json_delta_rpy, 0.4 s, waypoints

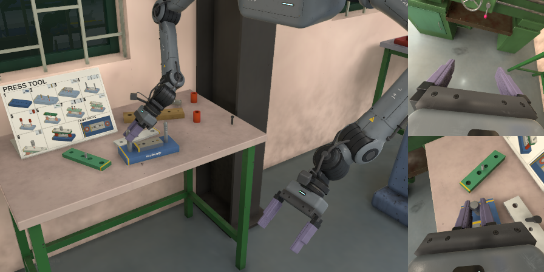R 372 -404 93, 66 -28 -70, -39 -92 0, 22. L 527 378 195, 73 -13 -67, -18 -98 0, 94. Base. Camera 1185 748 854, -64 -60 -48, -69 73 1

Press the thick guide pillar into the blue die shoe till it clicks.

{"right": {"position": {"x": 1.0, "y": -1.1, "z": 1.0}, "rotation": {"roll": -0.5, "pitch": 0.0, "yaw": 0.0}, "grip": 0.39}, "left": {"position": {"x": 0.4, "y": -0.7, "z": -0.4}}, "base": {"forward": 0.1, "left": 0.0, "turn_left": 0.0}}
